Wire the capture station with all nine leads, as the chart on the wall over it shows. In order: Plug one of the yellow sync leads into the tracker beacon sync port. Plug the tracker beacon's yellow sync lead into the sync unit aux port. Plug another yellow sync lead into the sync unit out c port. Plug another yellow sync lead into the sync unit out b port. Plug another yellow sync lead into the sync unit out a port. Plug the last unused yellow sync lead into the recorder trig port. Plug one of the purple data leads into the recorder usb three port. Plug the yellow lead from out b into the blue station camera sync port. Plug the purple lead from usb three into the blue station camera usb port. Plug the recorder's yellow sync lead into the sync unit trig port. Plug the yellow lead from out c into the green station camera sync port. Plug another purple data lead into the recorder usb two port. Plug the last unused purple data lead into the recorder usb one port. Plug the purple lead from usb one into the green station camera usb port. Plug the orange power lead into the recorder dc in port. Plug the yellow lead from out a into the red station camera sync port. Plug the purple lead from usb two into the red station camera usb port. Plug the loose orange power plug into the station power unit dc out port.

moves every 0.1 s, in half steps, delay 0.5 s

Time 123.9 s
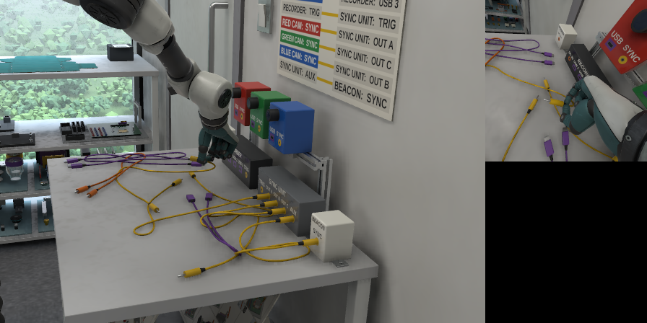C519 R481613572474597501545511589000t517539606i520553608m506545562r490543556l478542550e446512499

R499500507497542500500
R500504503497548500500
R504510496499556499500
R510514493500566497500
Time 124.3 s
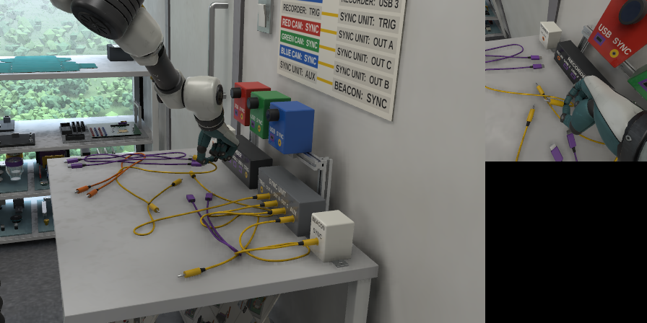C519 R482613574474596509565511575000t516538606i519554608m506545562r490543556l478542550e443517495

R515516487501572496500
R519514485503574494500
R524512481504576493500
R525510480505576489500t502508496i502492495
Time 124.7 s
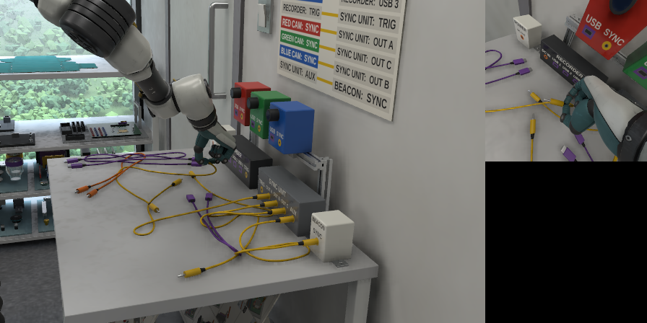C519 R483615575477596516585512551000t517538606i519554608m506545562r490543556l478542550e439525492

R524508481505576489500t502507497i502493496
R519508483508574488500t502508496i502492495
R514506486508574488500t502510495i501490494
R507506487507576487500t502508496i500491495
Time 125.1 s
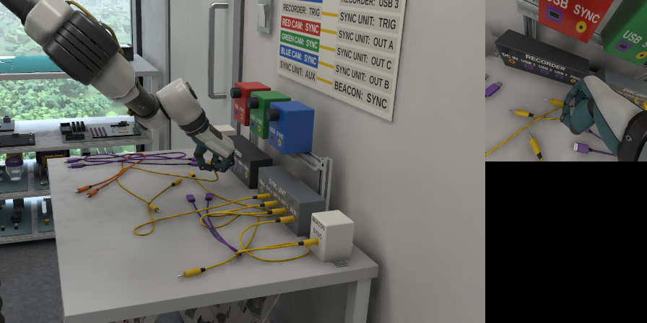C519 R487618572491596525600509504000t517538606i519554608m506545562r490543556l478542550e432537492

R496504493507576487500t501507496i500492495
R486506495505576489500t502509495i502491494
R473506496504576487500t502510494i501490493
R466506501501572487500t502512493i500489492
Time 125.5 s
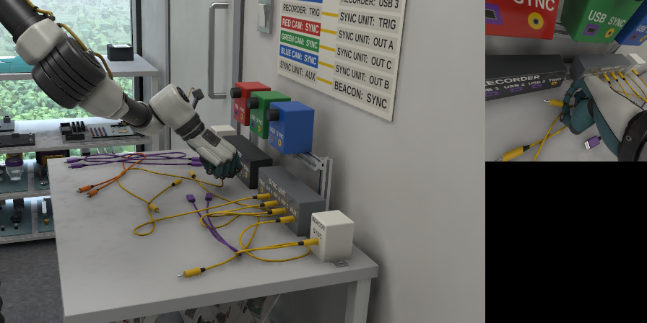C519 R493620568513595530589502454000t517539606i520554609m506545562r490543556l478542550e424549499

R475508509498556490500t502512493i498488492
R493510513498538493500t503514492i503486491
R514512514500520497500t503512493i503488492
R524512512t502508496i501492495
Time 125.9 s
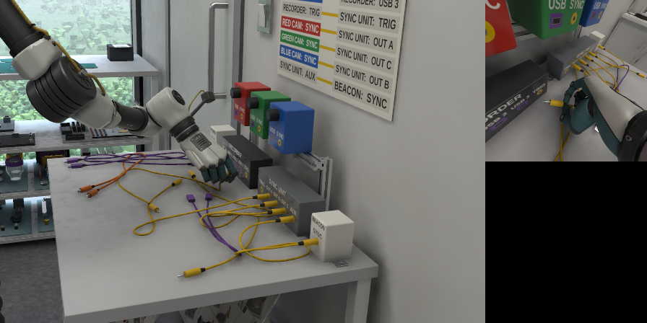C519 R491622567534592521554499416000t517539606i523553608m506545562r490543556l478542550e416558514

R520506508500500500500t502506497i501493496
R509500503
hold
hold
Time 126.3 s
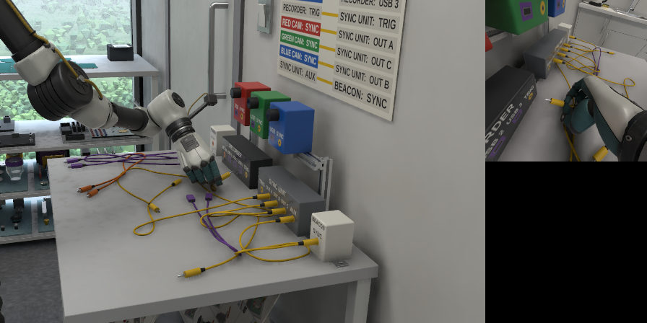C519 R490624568543590509527497404000t516539606i519553608m506545562r490543556l478542550e412560529

hold
hold
hold
R503496500
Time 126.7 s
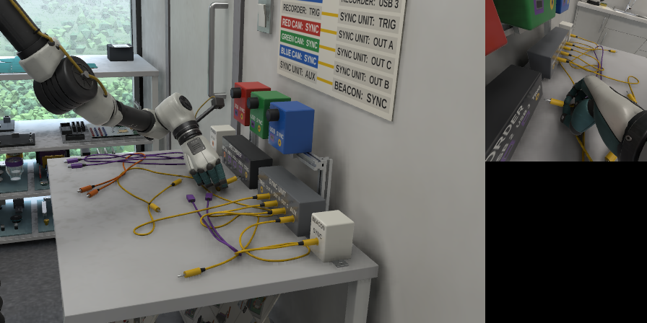C519 R493625569543590509527497404000t516538606i519553608m506545562r490543556l478542550e412559534

R507494501
R510494504
R509496505
R507496504
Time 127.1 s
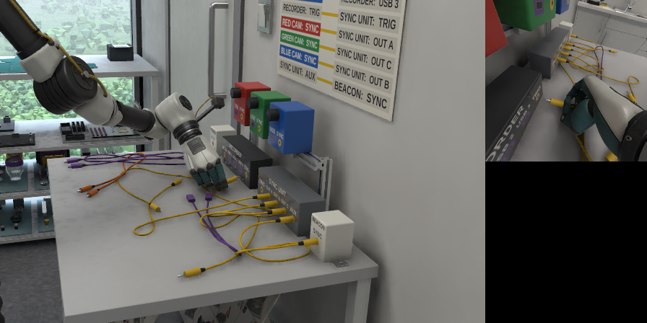C519 R493625569543590509527497404000t516538606i519553608m506545562r490543556l478542550e412559534

R506496503
R504496501
R504494501
R502490504
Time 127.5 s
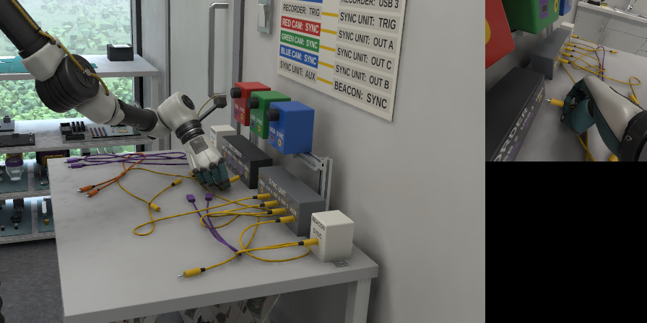C519 R495625570543590509527497404000t516538606i519553608m506545562r490543556l478542550e413558536

R500486506
R497484509t503508497
R497484509t503509496i502491495
R497482509t503510495i502490494
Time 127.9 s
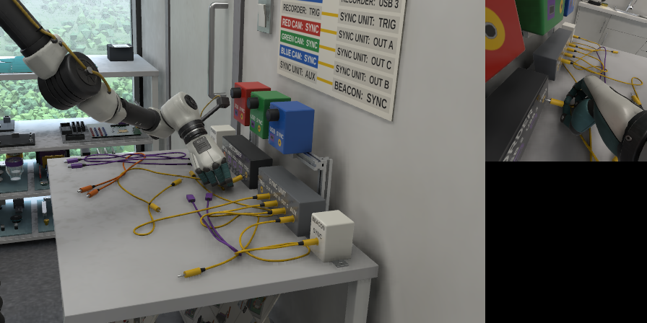C519 R496625570543590509527497404000t516538606i519553608m506545562r490543556l478542550e414558537

R499482510t503512493i502488492
R500486508t503513492i501487491
R500490508t503514491i501486490
R502492507
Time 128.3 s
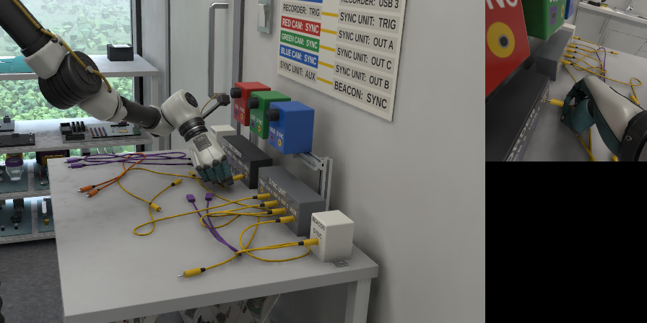C519 R496624571543590509527497404000t516538606i519554608m506545562r490543556l478542550e414557538

hold
hold
R504492504t504517489i503483488m500500501l500500501
R509492505t505524482i505477481
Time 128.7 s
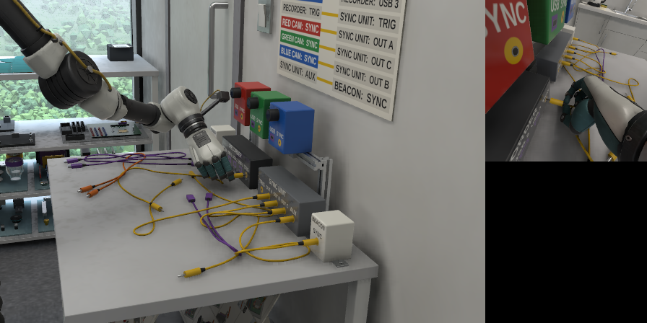C519 R495622572543590509527497404000t516539606i520554609m506545562r490543556l478542550e414557538

R513492507t506525481i506477480
R514492508i506476480
R512492508
R513490512
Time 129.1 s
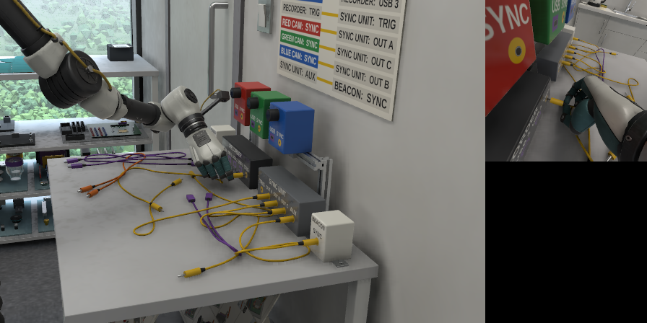C519 R495622573543590509527497404000t516539606i519554608m506545562r490543556l478542551e414557538

R514490514
R517488517
R520486519
R523484519
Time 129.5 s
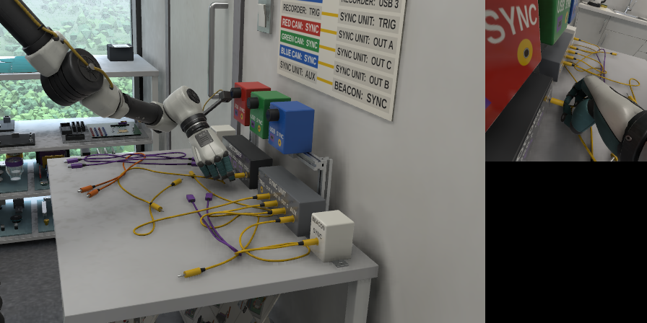C519 R497622573542590509527497404000t515539606i519554608m506545563r490543556l478542551e414556540

R522486518
R523486519
hold
hold
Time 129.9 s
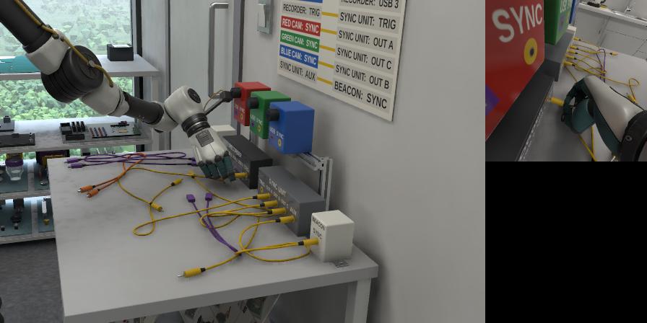C519 R498622574543590508526496404000t515540606i519554608m506545563r490543556l478542551e414555544

R513488512
R504492507
R500494503
R496496502
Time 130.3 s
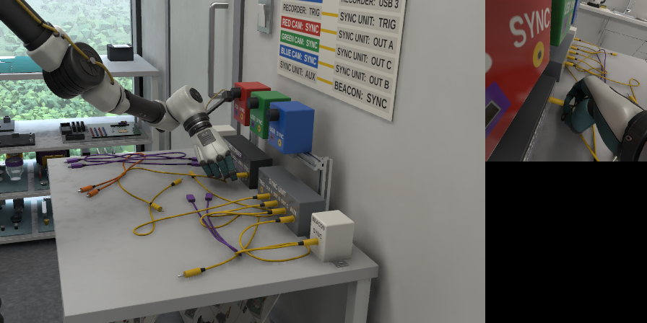C519 R498622574542590508526496404000t515541606i519555608m506545563r490543556l478542551e415554546

R499494504
R500494506
hold
hold
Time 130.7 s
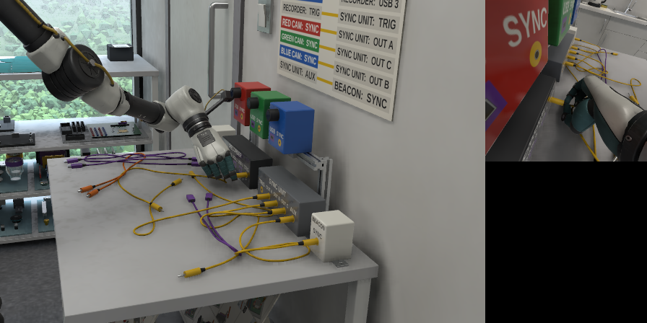C519 R498622574543590509527497404000t515541606i519555608m506545563r490543556l478542551e414555542

hold
Rt505517487i504482486m500500502r500499502l501499501
Rt503504496i501495495m500500504r500499503l500499503
Rt502494500i499505499m500499506r500498508l500498504
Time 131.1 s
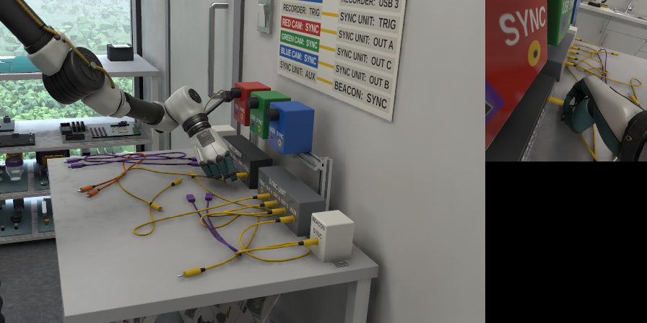C519 R498622574543590509527497404000t515540606i519554608m506545563r490543556l478542551e414556542

Rt502492501i499507500m500498508r500499505
R500494503t501492502i499507501m500499506
Rt500496501m500499504r500500502l501500502
Rt500499500i500501500m500500502
R496494499t500501500i500499500r500500502
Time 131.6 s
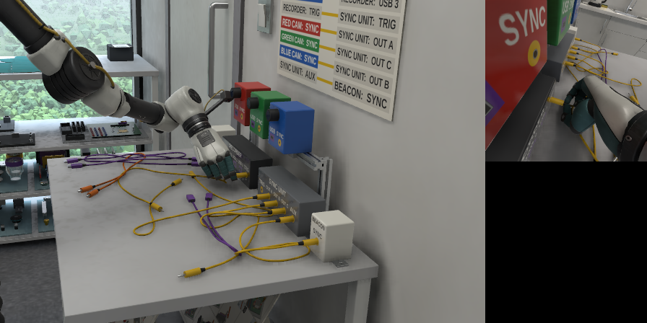C519 R498622574543590509527497404000t516540605i519555608m506545566r490542558l478541553e414556542

R491490497r500500502l500500502
R487484496
R474472492r500499501
R460464487l501500501
R449460484
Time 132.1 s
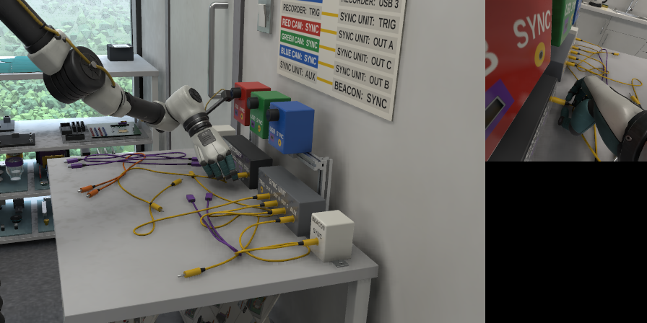C519 R498622575543590509527497404006t517532606i518563608m506543574r490541564l478540557e414555542

R450464483
R467474488
hold
R499496501499500501500
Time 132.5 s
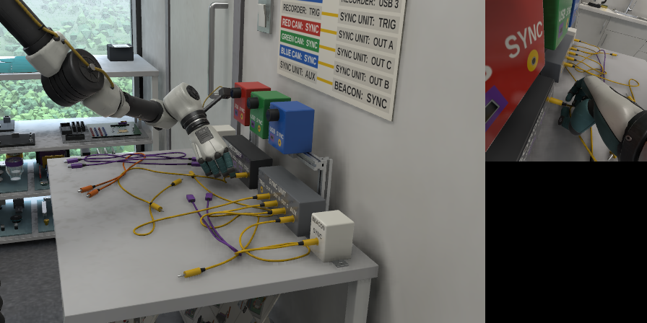C519 R495618574543590509527497404004t517533607i518562608m506543574r490540566l478540559e414558534

hold
hold
R498494493501492501500t500498500i500501500
R501492484502482504500
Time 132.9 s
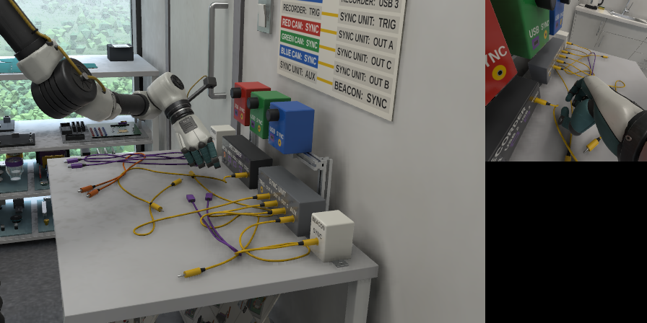C519 R487613571543590509527497404004t517533607i518562608m506543574r490540566l479540559e414559526

R501490473503470508500
R501488467503458511500
R496488460499446513500
R496490458495438514500
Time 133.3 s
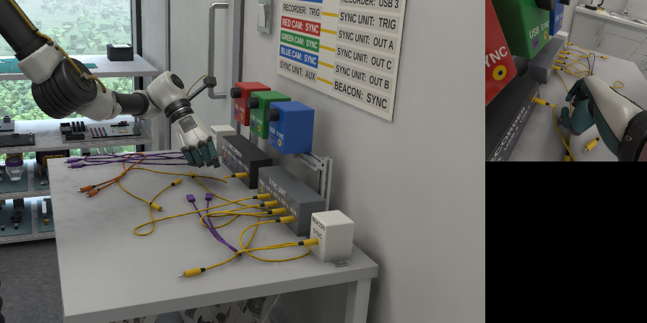C519 R487613571542590509528497404004t517533607i518562608m506543574r490540566l479540559e414559525

R495496456492434517500
R495502456492434517500
R495510456489434517500
R496514458486436517500
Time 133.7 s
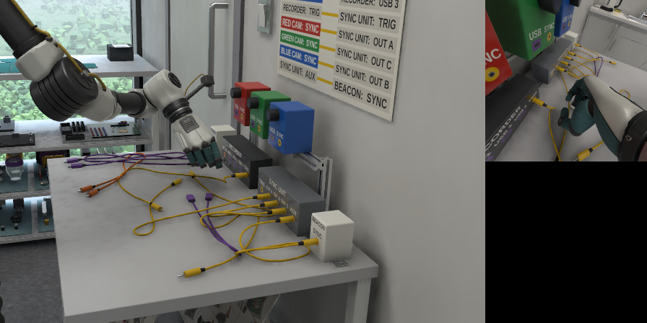C519 R487612566534592519549500413007t517531607i518563608m506543574r490540566l479540559e421554507

R498516462486444517500
R496516469489454514500
R497512477492468512500
R497506483495478509500
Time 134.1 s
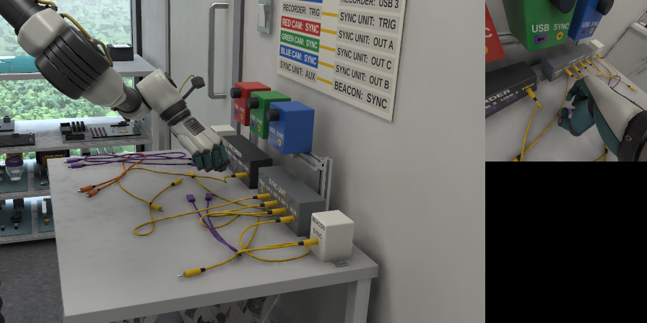C519 R486612559516595525579503438007t517531607i518563608m506543574r490540566l479540559e431538491

R500500492496488504500
R498498496
hold
hold
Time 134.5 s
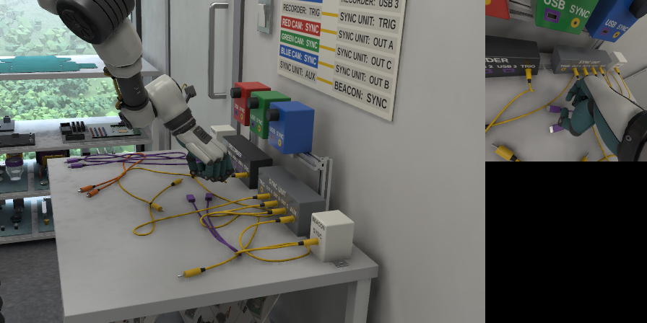C519 R485616550495598519596510475007t517531607i518563608m506543574r490540566l479540559e443512489

hold
hold
hold
R499494501
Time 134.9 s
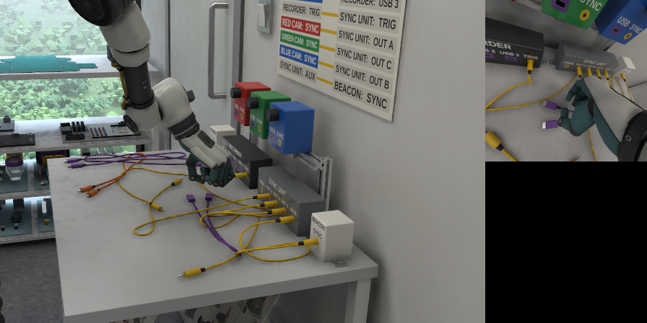C519 R485617549491598516598512482007t517531607i518563608m506543574r490540566l479540559e444510491

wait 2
R499506499
R499522499500502500500
R497534497
R497536500
R497530500
R497522503
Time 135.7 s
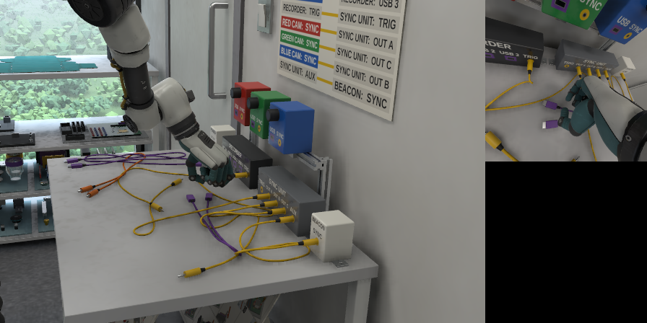C519 R485618548491598516598512482007t517531607i518563608m506543574r490540566l479540559e443512489

R499514501
R499510501
R499506501
R499504501
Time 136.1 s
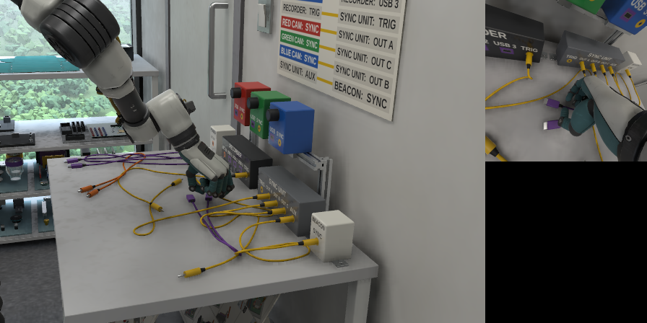C519 R484625548490598516597513481007t517531607i518563608m506543574r490540566l479540559e433529484

hold
hold
hold
Rt500505500i500496501
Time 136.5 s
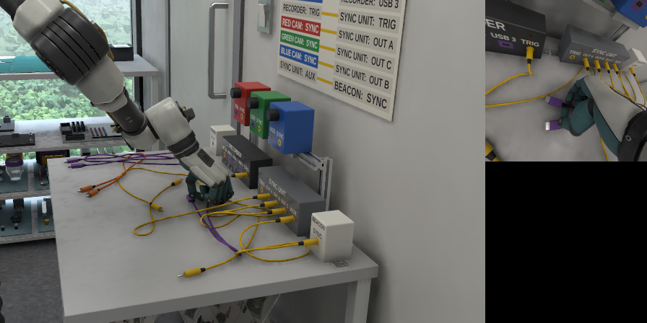C519 R485628548491598516597512481006t517531607i518562608m506543574r490540566l479540559e431533485

hold
Ri501496501
Rt500502500i501496501
Ri501496501
Rt500498500i500496500
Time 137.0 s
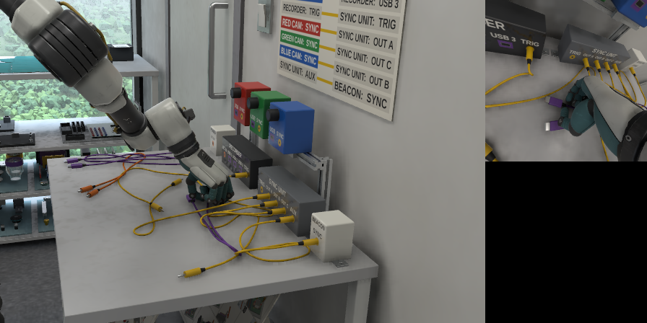C519 R485628548491598516598512481005t518532606i518561607m506543574r490540566l479540559e430534485

Rt500496500i500496500
Rt500502499i500498499
Rt500505498i500497498m500500498r500500498l500500498
Rm500500497r500500497
